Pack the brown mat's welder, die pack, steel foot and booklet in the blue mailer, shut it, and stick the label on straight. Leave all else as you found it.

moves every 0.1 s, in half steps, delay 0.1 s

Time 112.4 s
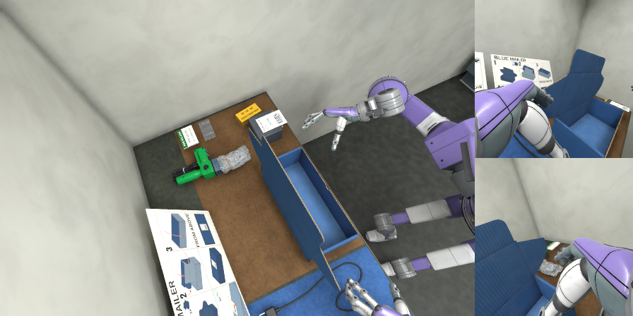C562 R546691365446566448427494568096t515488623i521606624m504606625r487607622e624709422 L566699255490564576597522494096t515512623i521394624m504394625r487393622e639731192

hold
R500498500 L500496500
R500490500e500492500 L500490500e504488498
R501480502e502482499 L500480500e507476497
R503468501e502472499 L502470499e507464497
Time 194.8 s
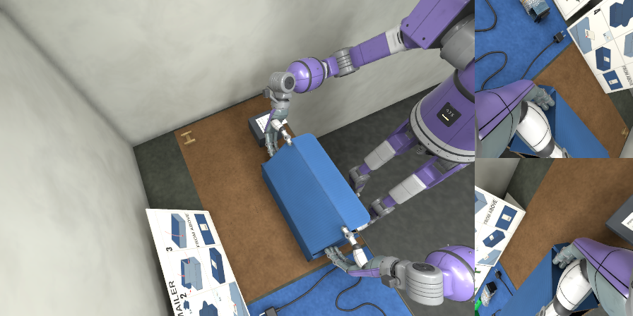C562 R515703363529526408444583506088t515496624i521598626m504598626r487599622e580688443 L550703284453526584534417545088t515505624i521402625m504402625r487402621e652687275

R498498495498472538500 L493498503474528529500
R499498492500472539500m500499500 L494498505472526526500m501500500
R500496491505472541500t496501501 L494494505467528524500
R502494495514472542500 L496492506460528518500
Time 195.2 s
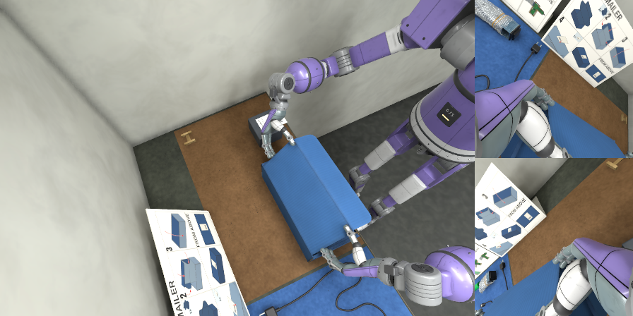C562 R515703362538536415424564492088t516495624i521598626m504599625r487599622e579687443 L549703284464536586557436551089t515505624i521402625m504401625r487402621e652687275

R505490496522474538500t496501500 L501490506457526513500
R507490492525470531500 L500492511462530504500
R509492485524462520500t497500499 L496492515470538496500
R509496481521456508500 L491496519480544489500
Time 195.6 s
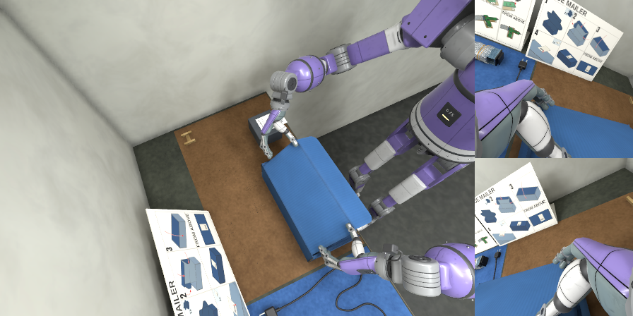C562 R517702361544557431413546483085t514498625i521598626m504598625r487599622e576684443 L549702286480558579573454552087t514503624i521402625m504401625r487402621e650684272

R510496478520454500500t498497499 L493496523484546485500t499501500
R518492481520458500500 L499492527487542486500t500501500
R525486487516466506500t499497499 L510486526486534493500
R542480496508476518500t501498500 L526480532481524506500t501502500
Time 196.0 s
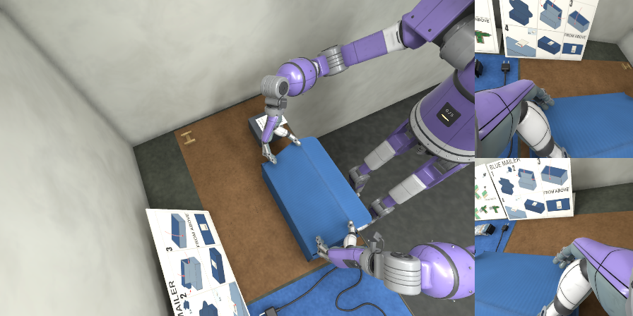C562 R520701358560566456420548463087t513496624i521598626m504598625r487599622e567678436 L549701290509566574581452533087t514504625i521402625m504401625r487402621e638678270

R554476504501484530500 L540476535478516519500
R552482509493492538500t502501500r500499500 L543482531478508530500
R542490510489496538500 L535490524481504535500t500499500
R532498508487498530500r500497500 L527496516486502533500r500501501
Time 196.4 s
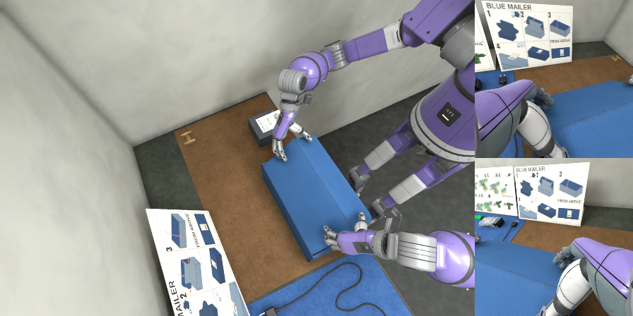C562 R529697359548579461416529455088t514495624i521598626m504598625r487601622e570679442 L556697296505579562590470531089t515506625i521402625m504401625r488400621e645678268

R521498504490498522500 L518498511491502524500
R512500501494500511500r500496500 L510500507r500502501
L503500503
hold
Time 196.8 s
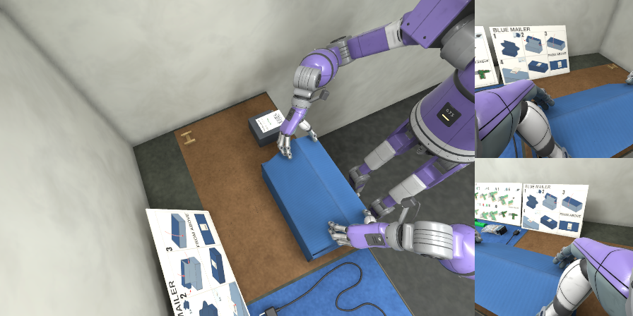C562 R532697360537582456413514453088t515496624i521598626m504598625r488600621e577681450 L559697298494582556594485531088t515504625i521402625m504401625r487400622e655681268

hold
R502510499496498511500r500497501 L500510500496500511500r500503500
R499522498492498521500 L498522501492500521500
R497536497490498526500 L494536501488502527500
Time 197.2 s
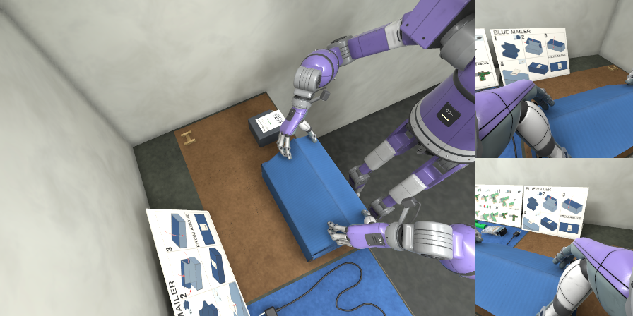C562 R532698360533583455413509452088t515495624i521598626m504598625r488598621e578682450 L559698298490583555594490531088t515505624i521402625m504401625r488402622e656681268

R490542493492498526500 L487542499486502528500
R484546490495496522500r499500500 L481548497488504521500t500499500
R482548489496494520500t500501501 L479548496488506517500r500499500
R487540491495494518500 L484540498490506516500t500497500
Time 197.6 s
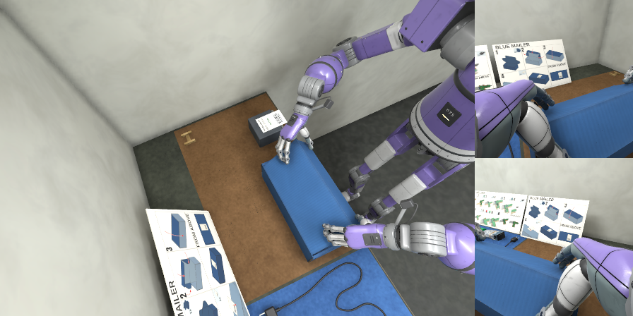C562 R530707358520585451414491450089t515494624i521598626m504598625r488597622e584686452 L556707297478585548595509529091t515507624i521402625m504401625r488403622e662686272

R498532495494494516500 L494534501492506517500t500496501r500498500
R506526499492496517500t499503501r500501500 L502526504495504518500t500495501r500499500
R510522502491498515500 L509522505495504518500t499494501
R511520504491498513500t499504501 L511520506495502518500
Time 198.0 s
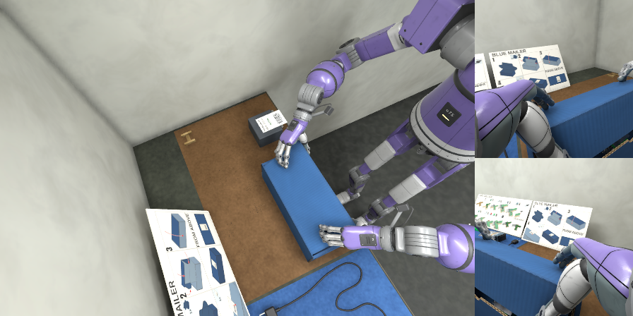C562 R529713357512584448418479447090t516494624i521598626m504598625r487598622e589688453 L555713298470584545595521524091t516508624i521402625m504401625r488401622e665688274

R511520506492498512500i500499500m500499500 L511520504496502515500t499494501
R508514503t500507501i500496501m500498500 L506514504
Lt498495501r500502500
Rm500497500
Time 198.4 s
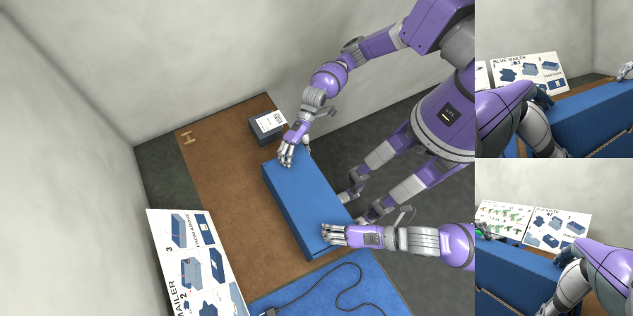C562 R531716358506583444420471447086t516497625i521596626m504598625r487601621e594689456 L556716298464583543593529522088t516505624i521402625m504401625r487399621e671689276

Rr500497501 Lr500503500
Lt499496501r500504501
R504502500t500503500 L501500502
R521496504497498493500 L516496510506500499500m499501500
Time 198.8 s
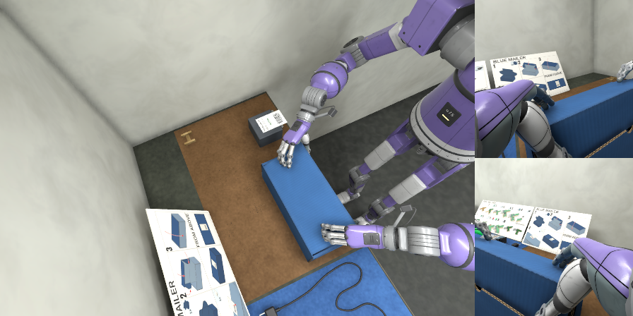C562 R531716358506583444420471448084t515498625i521594627m504598625r487601621e594689456 L556716298464583543593529522088t515504624i521402625m504401625r487399621e671689276

R538490507494498487500t500502500r501498500 L532490523512500497500r500505501
R552486509491500484500i500501499r501498500 L544484530516500497500t500497501m500501500
R558486511493500484500t500496499i500504499m500501500r500496500 L548484533517500494500t500502500
R551488512495500480500m500501500 L544488529517500490500t501503499r501506501
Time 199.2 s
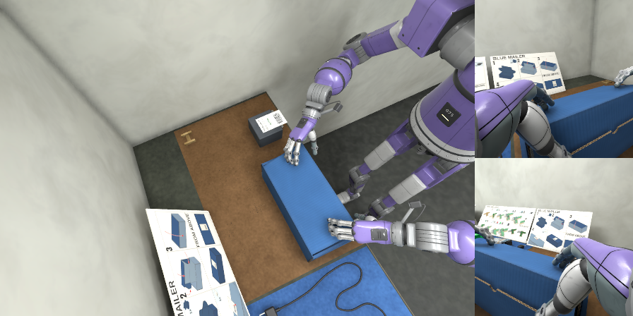C562 R539713359512579440418474449082t515500625i521595626m504598625r488602621e597688459 L563713303465579549593526525084t514501625i521402625m504402625r487400621e676688276

R530494508r500495501 L525496517t501503499
R510500502499498494500r500495501 L509500505505502496500r500506501
Rt500499500r500494501
R500500500r500494501
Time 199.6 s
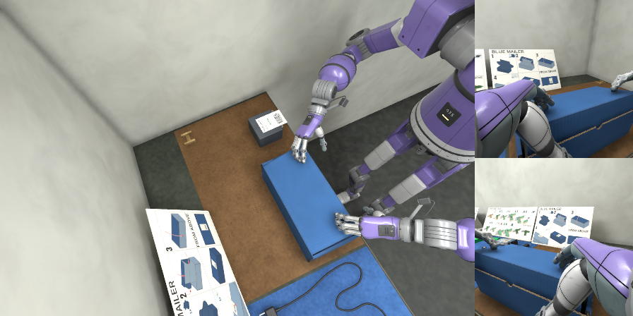C562 R544712361519577439417480449088t515496624i521598626m504598625r488601621e600687462 L568712306468577554594521526087t515504624i521402625m504402625r488401622e680687276

hold
R500500500500500500500 L500500500500500500500
R505498502501500497500r500494502 L505498502503500497500
R512498503501502493500 L512498508506500493500
R518500505504502485500 L517500508509500487500r499504500
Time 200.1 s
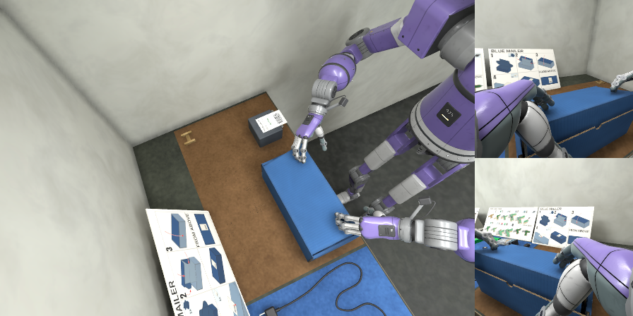C562 R545711361519577440417481448088t515495624i521598626m504598625r488599622e600687463 L568711306469577555595519526088t515504624i521402625m504402625r488402622e680687275

R515504504506500480500 L514504507511500482500
R509508505505498478500r499497500 L511508504511500480500
R506512504506500480500 L507512501509500481500
R503512503505500482500 L505512502508500483500r499501500
